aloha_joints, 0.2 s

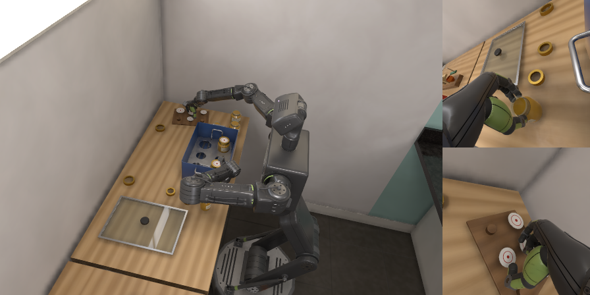R joints 90 56 -118 57 69 -45 65, 590 -568 50, 0 0 -100, 69 -72 0, 27, tips 16 18 107, 16 76 107, 6 44 74, -10 40 66, -21 39 60. L joints 92 13 -114 131 57 -103 150, 336 63 69, 0 0 -100, -87 -49 0, 33, tips 14 -22 124, 23 -71 125, 6 -69 125, -10 -43 56, -22 -42 51. Torso joints 464. Base. Camera 166 1069 1348, 9 -73 -68, -98 -20 9
[1.611, 0.232, -1.996, 2.284, 0.994, -1.797, 2.618, 0.35, 0.014, -0.022, 0.124, 0.023, -0.071, 0.125, 0.006, -0.069, 0.125, -0.010, -0.043, 0.056, -0.022, -0.042, 0.051, 1.579, 0.979, -2.052, 1.000, 1.210, -0.788, 1.141, 0.28, 0.016, 0.018, 0.107, 0.016, 0.076, 0.107, 0.006, 0.044, 0.074, -0.010, 0.040, 0.066, -0.021, 0.039, 0.060, 0.464, 0.000, 0.000, 0.000]

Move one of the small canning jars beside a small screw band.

[1.611, 0.232, -1.995, 2.284, 0.995, -1.797, 2.618, 0.37, 0.014, -0.020, 0.124, 0.023, -0.073, 0.125, 0.006, -0.071, 0.125, -0.010, -0.043, 0.056, -0.022, -0.042, 0.050, 1.539, 0.970, -2.048, 0.988, 1.200, -0.755, 1.155, 0.29, 0.016, 0.018, 0.107, 0.016, 0.075, 0.107, 0.006, 0.044, 0.074, -0.010, 0.040, 0.066, -0.021, 0.039, 0.059, 0.464, 0.000, 0.000, 0.000]
